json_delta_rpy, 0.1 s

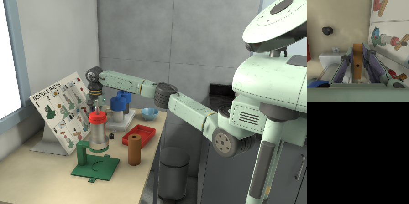R 917 -5 67, 0 0 -100, 91 42 0, 23. Base. Camera 45 782 644, 52 -77 -37, -82 -57 4

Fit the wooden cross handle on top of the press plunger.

{"arm": {"position": {"x": -8.7, "y": 14.4, "z": 19.8}, "grip": 0.12}}
